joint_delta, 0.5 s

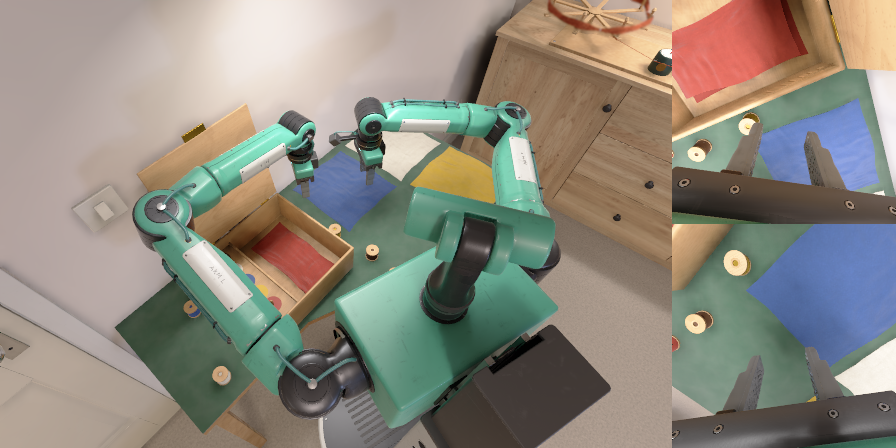R joints 92 40 -80 109 95 -100 -7, 537 -160 184, -1 0 -100, 97 -24 -1, 45. L joints 108 19 -101 92 -74 85 -33, 582 21 190, 0 1 -100, 97 -24 0, 45. Torso joints 536. Base. Camera -95 275 1019, 51 -27 -82, -49 -87 -2

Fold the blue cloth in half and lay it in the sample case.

R474517472381452534178500 L472427474434488465678500 T499 B500500500
